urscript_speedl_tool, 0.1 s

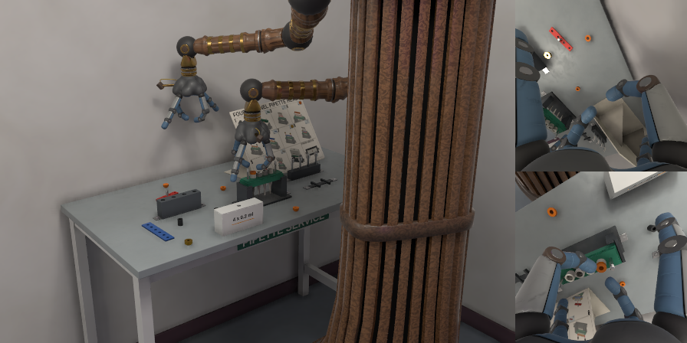R -24 772 2090, 0 100 0, -85 0 53, 29, tips 0 -25 162, 125 0 173, 0 24 162, -125 0 173. L -261 660 2316, 0 100 0, -80 0 60, 32, tips 0 25 163, 144 0 159, 0 -26 163, -146 0 158. Base. Camera 909, 0 35 94, 100 1 0

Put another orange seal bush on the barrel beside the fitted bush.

speedl(in_tool([-0.006, -0.089, -0.148, -0.02, 0.01, 0.06]), a=5) # right
rq_move(214) # right
set_thumb([0.000, 0.001, 0.010]) # right
set_index([0.021, 0.000, -0.016]) # right
set_middle([0.000, 0.000, 0.000]) # right
set_ring([-0.021, 0.000, -0.016]) # right
speedl(in_tool([0.000, 0.000, 0.000, 0.00, 0.00, 0.00]), a=5) # left
rq_move(214) # left
set_thumb([0.000, 0.000, 0.000]) # left
set_index([0.000, 0.000, 0.000]) # left
set_middle([0.000, 0.000, 0.000]) # left
set_ring([0.000, 0.000, 0.000]) # left
set_base([0.000, 0.000, 0.00])
